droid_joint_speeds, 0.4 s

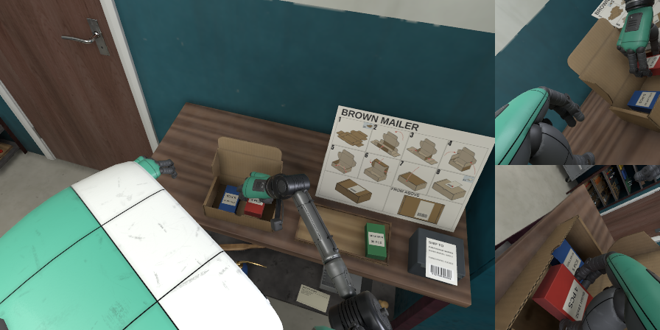R joints 39 13 -47 78 55 -60 -64, 521 42 849, 34 2 -94, -5 100 0, 46, tips 15 16 124, 24 77 125, 6 77 125, -10 42 56, -22 42 51. L joints -28 45 16 129 55 -34 -18, 429 282 953, 46 -7 -88, -77 46 -44, 43, tips 15 -17 124, 23 -75 125, 6 -76 125, -10 -40 66, -21 -39 60. Torso joints 324. Base. Camera -12 -122 1737, 57 21 -79, 33 -94 -1

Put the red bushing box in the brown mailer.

[-0.07, -0.03, -0.02, -0.18, 0.04, 0.16, -0.17, 0.67, 0.000, 0.000, 0.000, 0.000, 0.000, 0.000, 0.000, 0.000, 0.000, 0.001, 0.004, -0.001, 0.000, 0.000, 0.000, 0.00, 0.00, 0.00, 0.00, 0.00, 0.00, 0.00, 0.56, 0.000, 0.000, 0.000, 0.000, 0.000, 0.000, 0.000, 0.000, 0.000, 0.000, 0.000, 0.000, 0.000, 0.000, 0.000, 0.000, 0.000, 0.000, 0.000]
